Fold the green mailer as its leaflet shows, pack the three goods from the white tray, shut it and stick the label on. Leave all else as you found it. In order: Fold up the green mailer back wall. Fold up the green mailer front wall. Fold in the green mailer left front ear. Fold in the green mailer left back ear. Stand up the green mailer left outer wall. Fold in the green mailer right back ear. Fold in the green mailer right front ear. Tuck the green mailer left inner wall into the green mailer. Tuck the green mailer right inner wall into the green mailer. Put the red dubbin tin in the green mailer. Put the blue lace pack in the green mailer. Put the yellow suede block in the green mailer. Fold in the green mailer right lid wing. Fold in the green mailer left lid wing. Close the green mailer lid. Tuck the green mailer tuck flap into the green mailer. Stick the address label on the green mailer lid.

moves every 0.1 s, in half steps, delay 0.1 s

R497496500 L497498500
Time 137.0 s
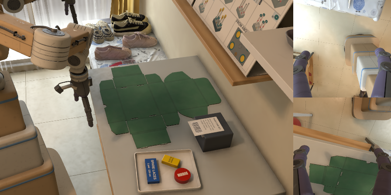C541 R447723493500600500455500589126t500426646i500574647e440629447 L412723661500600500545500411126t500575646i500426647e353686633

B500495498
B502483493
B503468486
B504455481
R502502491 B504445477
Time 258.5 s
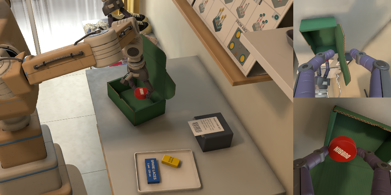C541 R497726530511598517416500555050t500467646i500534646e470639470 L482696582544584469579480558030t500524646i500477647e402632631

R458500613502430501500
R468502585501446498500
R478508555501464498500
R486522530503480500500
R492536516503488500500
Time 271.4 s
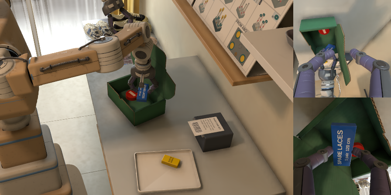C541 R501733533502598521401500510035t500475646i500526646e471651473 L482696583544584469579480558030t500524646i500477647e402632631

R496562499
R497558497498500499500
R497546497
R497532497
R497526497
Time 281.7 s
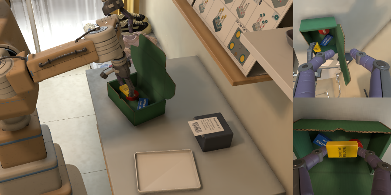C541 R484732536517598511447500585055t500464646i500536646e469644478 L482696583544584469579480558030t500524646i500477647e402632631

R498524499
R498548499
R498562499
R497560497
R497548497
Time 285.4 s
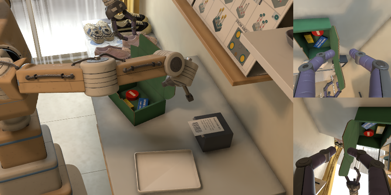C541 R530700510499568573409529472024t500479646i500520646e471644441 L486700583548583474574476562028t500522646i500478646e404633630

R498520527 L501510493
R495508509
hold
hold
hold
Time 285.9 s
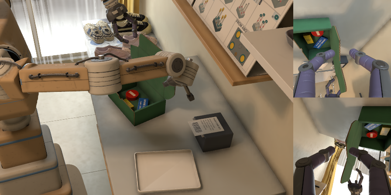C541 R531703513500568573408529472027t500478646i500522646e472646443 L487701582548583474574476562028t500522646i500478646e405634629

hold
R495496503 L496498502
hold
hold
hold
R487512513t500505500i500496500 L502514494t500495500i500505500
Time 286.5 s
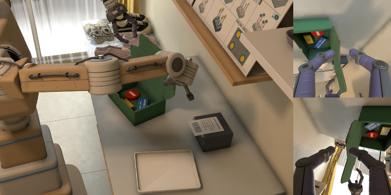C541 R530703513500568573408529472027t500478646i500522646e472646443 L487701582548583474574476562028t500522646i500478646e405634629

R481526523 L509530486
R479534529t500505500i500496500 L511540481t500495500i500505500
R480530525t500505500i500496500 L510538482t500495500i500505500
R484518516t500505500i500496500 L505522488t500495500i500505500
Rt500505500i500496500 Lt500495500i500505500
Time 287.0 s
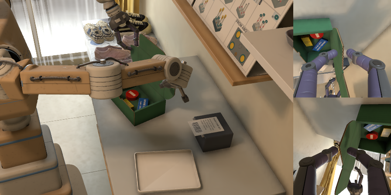C541 R527710519500568573408529472014t500486646i500516646e472650442 L490710579548584474575477562013t500515646i500485647e410639626

Rt500505500i500496500 Lt500495500i500505500
Rt500505500i500496500 Lt500495500i500505500
R496498502t500505500i500496500 Lt500495500i500505500
Rt500505500i500496500 Lt500495500i500505500
Rt500499500i500495500 Lt500499499i500501499
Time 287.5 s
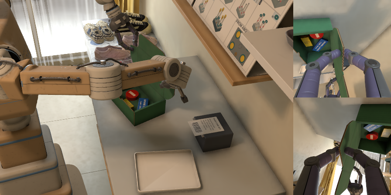C541 R527710519500568573408529472002t500492646i500511647e472650442 L489710578548583474574476562001t500508647i500490647e410639626

Rt500503498i500496498 Lt500494496i500510495
Rt500510495i500488494 Lt500488493i500519490
R494496501498504499500t500517492i500481490 L496498499500496500500t500484492i500523488
R484498497496522502500t500517492i500479489 L489498494495480506500
R474496494492544504500 L482496487487460513500
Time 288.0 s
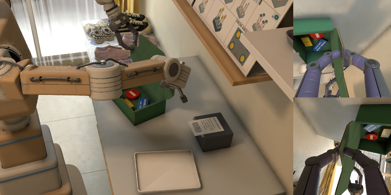C541 R527711519501569573408529474000t500494645i500509646e472650442 L489710578549584475573477564000t500507645i500492646e410640626

R465494492489556507500t500515492i500479489 L477496481483450514500
R465494495491560508500e487486466 L479496478480446512500
R466496503494558511500 L484500476477446509500
R467498509495558512500 L486500476475448508500
R466498513497558513500 L489500473472448505500
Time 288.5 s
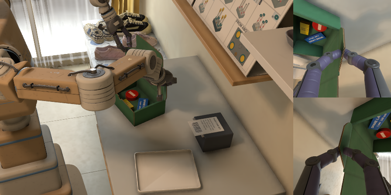C541 R520711517531575558405521524000t500494645i500508645e469646430 L485710574549585483536498593000t500507645i500493646e412641623

R467496514498558514500 L490498471472448503500
R469496516500558516500 L493500471472448500500
R472498518503558515500 L497500472473448495500e512514486
R472498521503558515500 L497500472472448493500e514512480
R474498522504558517500e509476580 L500502472473448488500
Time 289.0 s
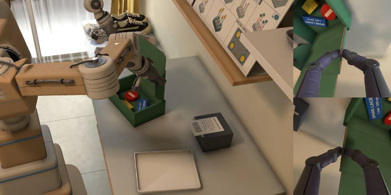C541 R514711519546580538427510568000t500494645i500508645e471642441 L484710567557581487491522597000t500506645i500492646e415644620

R478498523507558516500 L503502474473450485500
R479500522510554513500 L502504476477452484500
R474508507509532505500 L488510477487472484500t500488494i500523487
R466518490508508496500 L472518477499494486500
R464524481509496492500 L465524479505506488500
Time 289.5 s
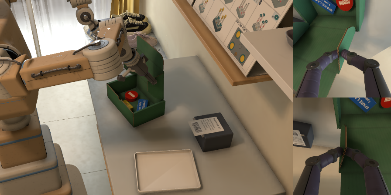C541 R509711522552581527454500589000t500495645i500509646e471640452 L484711562569572495467538586000t500505644i500491647e418647615

R465530479508492491500 L466530482507508488500
R467534480506492489500 L467534483507508488500
R470538483503492490500 L469538484509506489500
R473540485503492490500 L473540488509506489500
R477542486503494490500 L475540490510506491500
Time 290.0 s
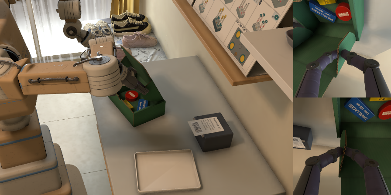C541 R501720516559573536448499586000t500495645i500509646e472648442 L475720557577564495477535591000t500505644i500491647e420653610

R478542489503494487500e500536484 L476542491512506492500t500490495i500524486
R481540489503494487500e500540482 L476540491512506492500
R485526493e500530487 L484526494e504514483
R491512498500498497500 Le502502494
R495498503498500499500 L496498502i500525485
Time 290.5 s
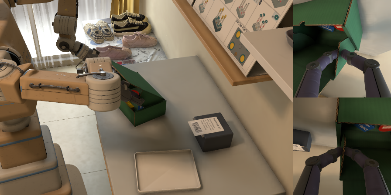C541 R498727514563567540446501584000t500495645i500509646e472656439 L472727556580560497482529594000t500505644i500491647e422659605

hold
hold
Lt500492497i500519490
L494496501t500497499i500507497
Lt500501500i500499500
L491492498t500503500i500497500e501484493
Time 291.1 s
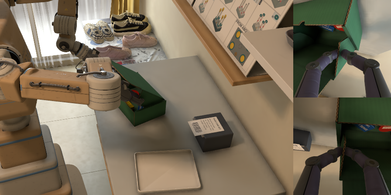C541 R498727514563567540446502584000t500495645i500509645e472655439 L472727556580560497482529594000t500506644i500490647e422658604

L483484496500502500500t500505500i500496500e501464483
L473476498t500519501i500484499e504456477
L467480514500502500500t500531501i500473499e498454490
L465486536t500537501i500465499e492456509
R497498503 L458492564t500527500i500473500e486470538
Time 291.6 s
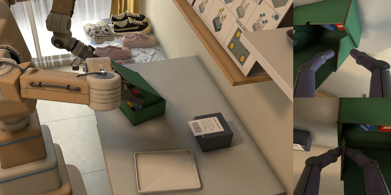C541 R498727514563567540446502584000t500495645i500509645e472656439 L466724558580560496483529594054t500536646i500466647e422648601

L453494578499502502500t500515500e475486580
R497502500501500498500t500513494i500478489 L469500565493506502500e452520637
R494506498503500497500 L492502548489510504500e421550673
R495508496504500495500 L513502534485514506500e392574670
R495506496505498497500 L537496531478520505500
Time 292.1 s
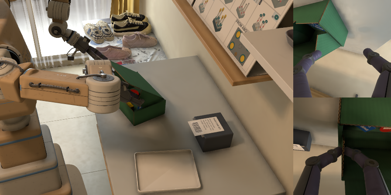C541 R498729513564565541446501584000t500495645i500508646e472658436 L462725573577563487487535593084t500551646i500450647e408654633

R497504497505498497500 L554492529472526503500
R495504496 L561494530469530500500
R494508498504498495500 L570498532465536502500
R494510498505498494500 L587504539458544504500
R494510498507496495500 L585502526462544502500
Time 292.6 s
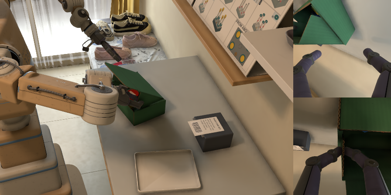C541 R497730513566561544444500583000t500495645i500508646e470664430 L478725580565557450509560580085t500551646i500450647e391665648

R494510498507496495500 L569502498477540494500
R494510498508496494500 L560502456492538485500
R495510496506496492500 L556504420505538475500e578520425
R499508494505498494500 L553506399510532475500e580516413
L545510392512524476500e567518413
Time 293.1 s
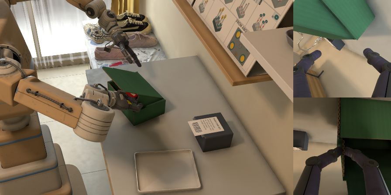C541 R497733513567556549442498582000t500495645i500508646e466670424 L493726570551546428539563568085t500551646i500450647e403670637

L531514406510514482500e549520426
L519516427507506488500
L506512458505502491500
L500506482
hold
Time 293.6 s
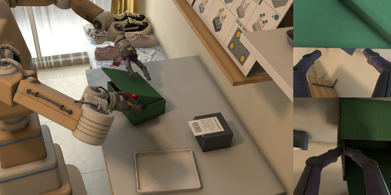C541 R497733513568555549442498582000t500495645i500509646e466672423 L499730551549545426553552567085t500551646i500450647e414674621

hold
hold
R498498499t500507497i500488495 L495498503500498503500
Rt500499500i500499500 L492500504499498504500
R496496499t500498500i500502500 L492498504
R493494496t500496500i500504500
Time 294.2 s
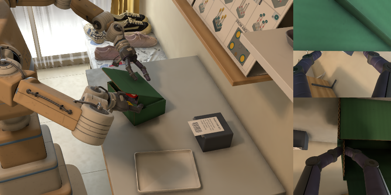C541 R497733512568555549442498582001t500493646i500510647e466672423 L499731552549546426551553567085t500551646i500450647e414674622

R479486491t500488500i500510500
R468478482t500475500i500523500
R474478475t500472500i500525500
R491484467t500480500e483488468
R511490455e475480455 L497498500
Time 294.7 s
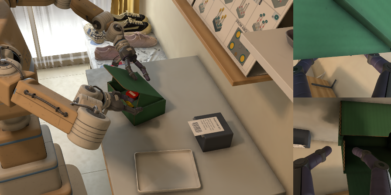C541 R493729508568555549442498582048t500467646i500532647e464671419 L499730552549546426551553567085t500551646i500450647e414674622

R529492441e464478444
R540494430e455478439
R539492428499498502500e455468444
R515492447490500515500e482450475 L496500499502502494500
R490488468480502530500e515430513 L494504498506506489500
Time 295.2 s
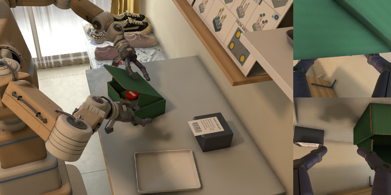C541 R501728491565558549442497581060t500462646i500538646e453662403 L499730552549545426552553567085t500551646i500449647e414674622

R478484476471506538500e537418546 L494508498509508486500
R476484472465508542500e543412561 L494510498510508485500
R475482471464508543500e539414569 L494508495510508485500
R472484474466506544500e531424570 L494510495512510486500i500502500
R467486483464504546500e531436575 L494510495513510485500
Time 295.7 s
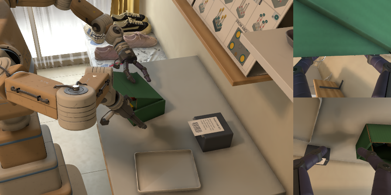C541 R494726484541587528446499584060t500462646i500538646e460643415 L498733550549545426563541566086t500551646i500448647e414675621

R463490495466502547500e532448584 L495512496511510483500i500502500
R461494504469502547500 L494514498510508485500
R458494507469500547500 L494516498510508485500i500503500
R468494507478500533500 L494510498509506489500
R483496504490500515500
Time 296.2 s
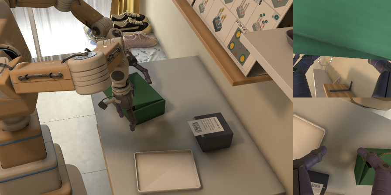C541 R485725483505600503447500585060t500462646i500538646e466634433 L498736549549545426572527564086t500551646i500449646e415676619

R493498502 L496500502
hold
hold
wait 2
Li500503501
R499496502
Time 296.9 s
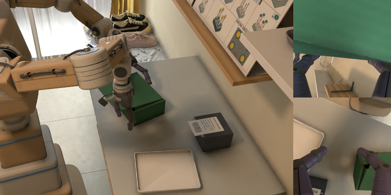C541 R484725483503600502447500585060t500462646i500538646e467634434 L498736549549545426572527564085t500551646i500449646e415676619

hold
L496500502501500498500
hold
R490494512499500502500 Li500503500
R473484548497500503500
R457476584498498506500
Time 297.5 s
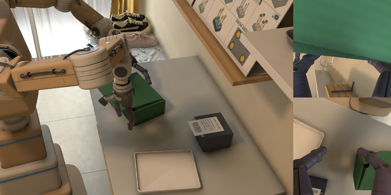C541 R484724484503600501447500585060t500462646i500538646e467633438 L498736549549545426572526564085t500551646i500450647e415676619

R448482603496498507500 L497498503
R447492604e504490605
R446498606497500503500
R444500605 Li500503500
R445502600500500503500
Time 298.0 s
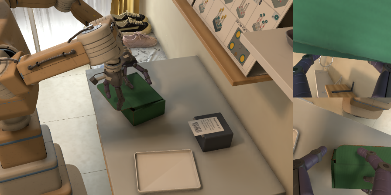C541 R471722510499600498447501585060t500462646i500538646e468631464 L498736549549545426572526564085t500551646i500450647e415676619

R451506590500500503500
R466516560500500503500
R483526530
R494534508 Li500502500
R500538500
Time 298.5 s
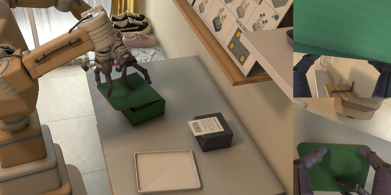C541 R462727527497600497447500585060t500462646i500538646e466636479 L498736550550545426572526564084t500551646i500450647e415676619

R498540499
R498542499e504524511 Li500501500
R498542499 Li500499500
R498540499 Li500498500
R498544499
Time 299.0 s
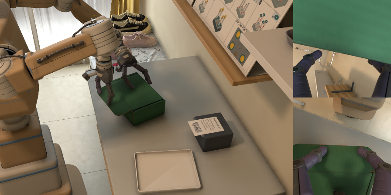C541 R462737527496600498447500585060t500462646i500538646e467642481 L498736550550545426572526564083t500551646i500451647e415676619

R501544498
R501544498i500501501
R501536498501500498500 L498498499497498503500
R503512503505500494500 L500494497491492514500i500502500
R506486505507500488500i500499500 L501486496485486524500i500501500
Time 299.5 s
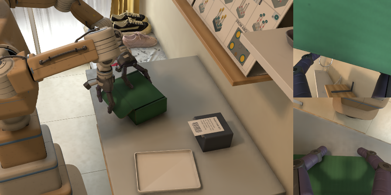C541 R463748527497600498447500585061t500461646i500539647e468649482 L498736550550545426571528565087t500553646i500449647e415677619

R509474505509500486500t500500501 L501484496481482529500t500498500
R511472506507500488500 L501484496481482529500t500495500
R512470507507502488500 L502486494483484527500t500493501
R516466508506502489500 L502488494482486524500t500491501
R518466510505502491500i500499500 L501490493484488523500t500489501
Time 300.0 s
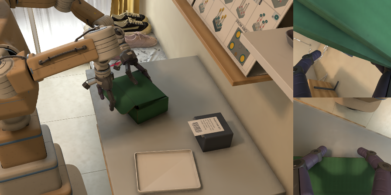C541 R465742528507600505446500584061t500461647i500539647e468644480 L500733550550546426552552568092t500558645i500449646e415677619

R518464510505502491500 L499488494485486521500t500488501
R515466510505502494500t500500499 L501488496486488520500t500488500
R515466510504500495500 L503490497487490518500t500490500
R516464508502500494500i500498500 L503490497487490518500t500491500
R518468510t500501500 L503490497489490517500
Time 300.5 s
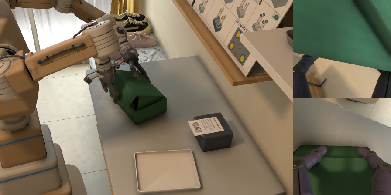C541 R469735531512599508446500584061t500461646i500538647e468640478 L502732550550545426536567565084t500551646i500449646e415677618

R521478512t500501500 L501490498490490515500
R524490515501502498500 L501492498493492512500t500495500
R526496516e495500512 L501494498493494512500t500496500
R523498514 L500494497494496511500t500498500
R514496509i500499499
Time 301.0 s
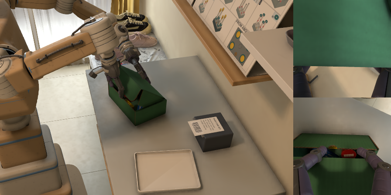C541 R474731534514599509447500585060t500461646i500538647e467638479 L503731550550545426523575562081t500547646i500449646e415678617

R505496504500500500500 L495494496499498502500t500499500
Lt500499500
Lt500500501
L495498496501502498500
R497498497501500498500t500501500i500501500 L495502496507508488500t500500501
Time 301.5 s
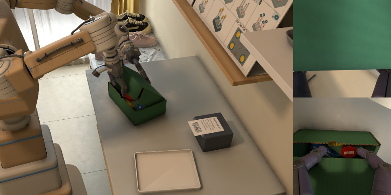C541 R476731535514599509447500585059t500461646i500537646e466638481 L504730550550545426520577561083t500549646i500449646e415678617

L495506493515512479500t500500499
R497500497501500498500i500501501 L494510492519514474500t500500499
R498500499501500498500 L494510492517516473500t500501499
L492514491517518473500
R500496497503500497500 L489518488519518474500t500502500
